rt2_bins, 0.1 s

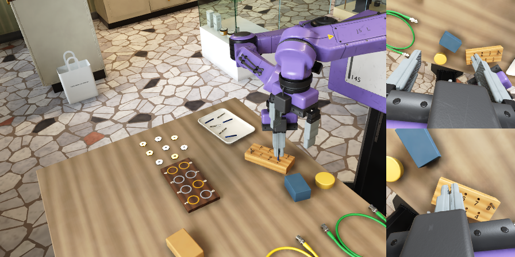R 502 -32 76, 17 19 -97, 77 -64 0, 4. L 568 69 236, 0 0 -100, 0 -100 0, 94. Camera 1116 541 778, -41 -70 -59, -81 57 -10

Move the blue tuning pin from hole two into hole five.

0 128 128 127 128 128 128 255 128 128 128 128 128 128 0
